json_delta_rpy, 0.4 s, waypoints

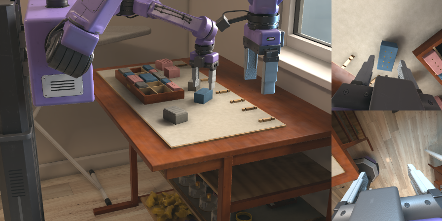R 476 -489 318, 0 0 -100, 0 -100 0, 94. L 555 202 72, 0 0 -100, -71 70 0, 56. Base. Camera 45 -1490 679, 20 91 -37, 98 -21 -1

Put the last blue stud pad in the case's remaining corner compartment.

{"right": {"position": {"x": 0.1, "y": 0.3, "z": 0.1}}, "left": {"position": {"x": 0.2, "y": 0.4, "z": -22.4}}}
